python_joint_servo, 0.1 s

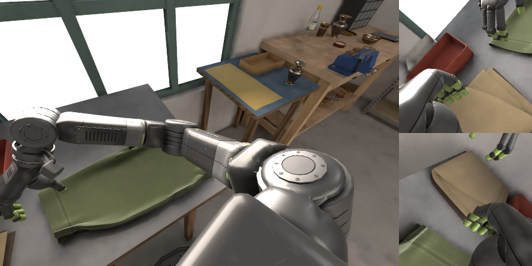R joints 64 11 -56 87 72 -79 -25, 467 74 98, 0 0 -100, 6 100 0, 74, tips 15 2 124, 21 91 125, 4 91 125, -13 92 122, -27 91 109. L joints 22 56 3 124 70 -88 2, 413 312 151, 0 0 -100, -87 50 0, 62, tips 15 -9 125, 21 -85 126, 4 -86 125, -12 -86 122, -28 -88 109. Torso joints 249. Base. Head -48 45. Camera 85 -59 556, 41 -53 -74, -74 -67 6
right.servo_j([1.114, 0.196, -0.973, 1.522, 1.260, -1.370, -0.442])
right.gripper.move(0.074)
right.move_thumb(0.015, 0.002, 0.124)
right.move_index(0.021, 0.091, 0.125)
right.move_middle(0.004, 0.091, 0.125)
right.move_ring(-0.013, 0.092, 0.122)
right.move_little(-0.027, 0.091, 0.109)
left.servo_j([0.386, 0.977, 0.044, 2.162, 1.224, -1.536, 0.037])
left.gripper.move(0.062)
left.move_thumb(0.015, -0.009, 0.125)
left.move_index(0.021, -0.085, 0.126)
left.move_middle(0.004, -0.086, 0.125)
left.move_ring(-0.012, -0.086, 0.122)
left.move_little(-0.028, -0.088, 0.109)
torso.move(0.249)
base.move(0.000, 0.000, 0.000)
head.move(-0.843, 0.785)

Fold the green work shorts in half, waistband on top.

right.servo_j([1.117, 0.194, -0.977, 1.523, 1.254, -1.373, -0.439])
right.gripper.move(0.075)
right.move_ring(-0.013, 0.091, 0.122)
right.move_little(-0.028, 0.094, 0.107)
left.move_thumb(0.015, -0.008, 0.124)
left.move_index(0.022, -0.085, 0.126)
